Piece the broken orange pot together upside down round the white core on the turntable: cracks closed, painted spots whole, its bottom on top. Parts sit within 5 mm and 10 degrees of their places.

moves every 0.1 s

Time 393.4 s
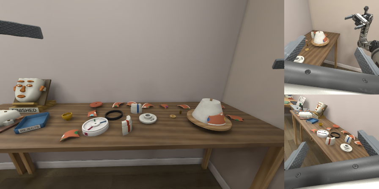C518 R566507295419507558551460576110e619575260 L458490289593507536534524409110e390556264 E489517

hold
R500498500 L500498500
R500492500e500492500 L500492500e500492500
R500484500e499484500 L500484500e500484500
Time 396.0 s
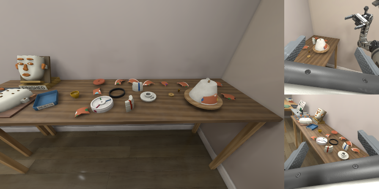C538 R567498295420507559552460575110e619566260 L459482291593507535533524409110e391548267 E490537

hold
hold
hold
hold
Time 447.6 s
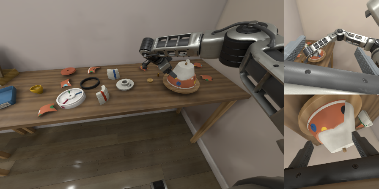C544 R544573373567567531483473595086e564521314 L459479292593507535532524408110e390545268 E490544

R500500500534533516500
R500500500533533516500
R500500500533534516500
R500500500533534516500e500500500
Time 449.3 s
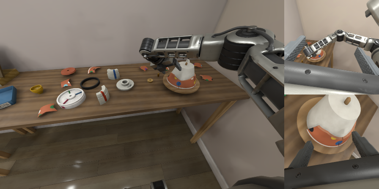C544 R544573373567567532573450453086e565523314 L459479292593507535532524408110e390545269 E490544

B508500523
B511500532
R499500500 L499500500 B513501540
L499500500 B516501548
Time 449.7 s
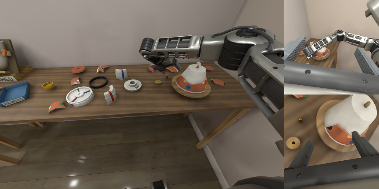C544 R544573373567567532573450453086e565523314 L459479292593507535532524408110e390545268 E490544

R498500500 B518501556
B521501563
B522501568
L499500500 B524502573
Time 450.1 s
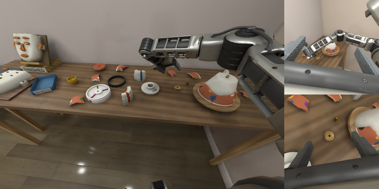C544 R543573373567567532573450453086e564523314 L459479292593507535533524408110e390545268 E490544

R499500500 B525502577
B526502579
R499500500500499500500 B526502581
R500500500 B527502581
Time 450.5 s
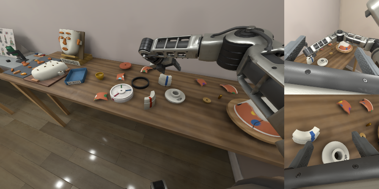C545 R543573373567567532573450453086e564523314 L458479292593507535533524408110e390545268 E490544

B527502581
B526502579
B525502576
L500500499 B523501572
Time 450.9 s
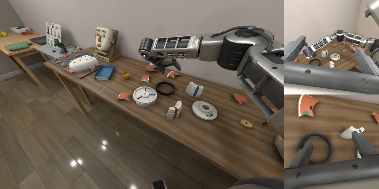C544 R543573373567567532573450453086e564523314 L458479292593507535533524408110e390545268 E490544

R501500500 B522501567
B520501561
B518501554
B515501547
